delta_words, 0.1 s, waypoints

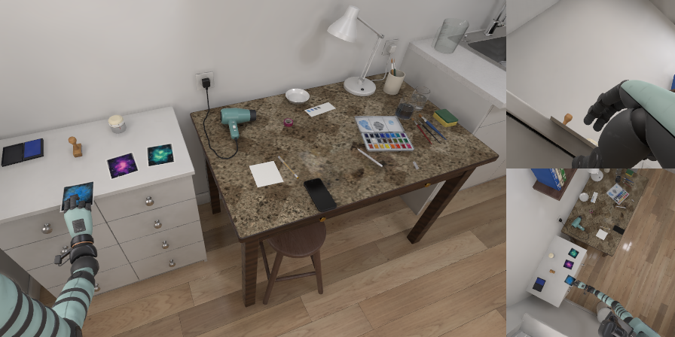R -595 908 657, -32 40 86, -14 -92 37, 43, tips 15 18 125, 23 75 125, 5 76 125, -11 40 66, -27 38 60. Base. Camera 1711, 1 73 68, 100 -2 0

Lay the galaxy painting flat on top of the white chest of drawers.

R right 2 near 5 tipnear 5 tipright 2 open 1t500499500i500501500m500500501r500500500l500500500 B500500500
